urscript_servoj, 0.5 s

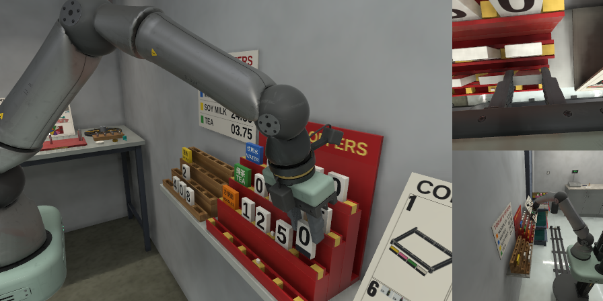R joints 26 35 -28 86 39 54 -70, 521 -403 142, 34 0 -94, 1 -100 0, 35. Torso joints 504. Base. Camera 184 -683 408, 50 82 -28, 85 -52 0
servoj([0.4530, 0.6186, -0.4900, 1.5058, 0.6830, 0.9383, -1.2158])
rq_move(174)
set_torso([0.504])
set_base([0.000, 0.000, 0.0000])

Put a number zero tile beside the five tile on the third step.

servoj([0.4586, 0.6283, -0.4794, 1.5221, 0.6930, 0.9146, -1.2308])
rq_move(195)
